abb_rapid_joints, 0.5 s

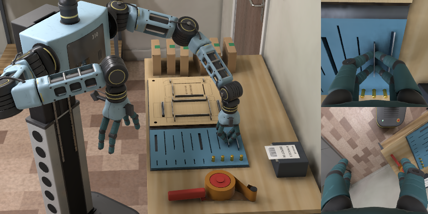R joints 118 60 -102 109 -73 98 138, 437 -255 1168, 0 0 -100, 0 100 0, 112, tips 19 -66 131, 19 66 131, -19 66 131, -19 -66 131. L joints 74 38 -107 62 -89 61 60, 546 296 829, 0 0 -100, 83 56 0, 0, tips 19 7 131, 19 -8 131, -19 -8 131, -19 7 131. Torso joints 783. Base. Camera 1151 -1137 2056, -44 69 -57, 85 53 -2
T_ROB_R: MoveAbsJ [117.9,60.4,-101.6,108.8,-73.0,97.7,138.2], vmax, fine, tool0;
T_ROB_R: g_MoveTo 111.7;
T_ROB_R: Set_thumb [18.6,-65.8,131.2];
T_ROB_R: Set_index [18.6,65.7,131.2];
T_ROB_R: Set_middle [-18.6,65.7,131.2];
T_ROB_R: Set_ring [-18.6,-65.7,131.2];
T_ROB_L: MoveAbsJ [74.1,38.0,-106.9,61.6,-88.8,60.5,59.6], vmax, fine, tool0;
T_ROB_L: g_MoveTo 0.0;
T_ROB_L: Set_thumb [18.6,7.3,131.2];
T_ROB_L: Set_index [18.6,-7.9,131.5];
T_ROB_L: Set_middle [-18.6,-7.9,131.2];
T_ROB_L: Set_ring [-18.6,7.3,131.3];
Set_torso [782.7];
Set_base [0.0,0.0,0.0];

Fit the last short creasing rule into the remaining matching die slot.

T_ROB_R: MoveAbsJ [118.0,60.4,-101.5,108.8,-72.9,97.8,138.3], vmax, fine, tool0;
T_ROB_L: MoveAbsJ [80.1,44.2,-110.1,71.1,-88.3,62.1,62.2], vmax, fine, tool0;
T_ROB_L: Set_thumb [18.6,-8.1,122.1];
T_ROB_L: Set_index [18.6,15.5,117.1];
T_ROB_L: Set_middle [-18.6,17.7,116.1];
T_ROB_L: Set_ring [-18.6,-18.3,116.2];
Set_torso [781.8];
Set_base [0.0,-0.1,0.0];
